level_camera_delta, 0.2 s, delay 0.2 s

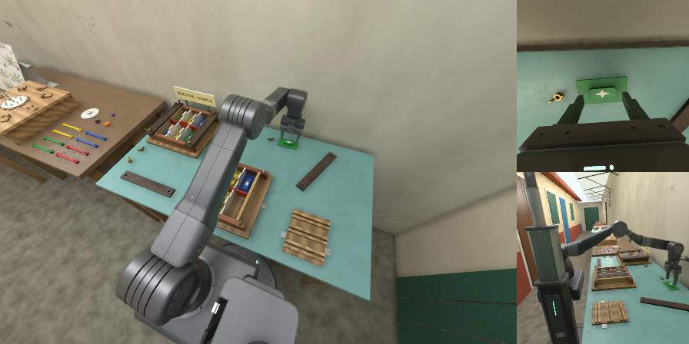R 163 664 658, 0 100 -1, 95 0 -31, 71. Base. Head -68 56. Camera 710, 0 83 56, 100 0 0

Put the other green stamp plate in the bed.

R500506501501501500500 B500500500 E500500
